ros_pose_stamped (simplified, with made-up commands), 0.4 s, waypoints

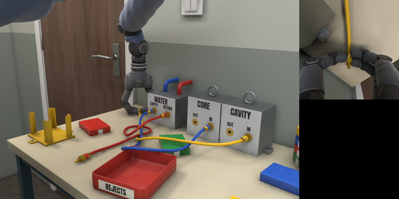R 905 72 0, 0 0 -100, -55 83 0, 7, tips 0 -17 156, 15 11 158, -15 16 158. Camera -4 -586 362, 80 54 -26, 56 -83 0
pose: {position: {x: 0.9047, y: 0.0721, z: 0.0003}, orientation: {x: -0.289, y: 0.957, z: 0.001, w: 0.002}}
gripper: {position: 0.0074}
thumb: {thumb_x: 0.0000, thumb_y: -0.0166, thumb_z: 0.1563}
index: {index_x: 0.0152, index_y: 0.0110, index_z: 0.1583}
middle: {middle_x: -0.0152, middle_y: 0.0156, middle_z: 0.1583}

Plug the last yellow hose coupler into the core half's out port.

pose: {position: {x: 0.9046, y: 0.0714, z: 0.0027}, orientation: {x: -0.288, y: 0.958, z: 0.000, w: 0.003}}
gripper: {position: 0.0000}
thumb: {thumb_x: 0.0000, thumb_y: 0.0057, thumb_z: 0.1421}
index: {index_x: 0.0152, index_y: -0.0081, index_z: 0.1476}
middle: {middle_x: -0.0152, middle_y: -0.0038, middle_z: 0.1477}
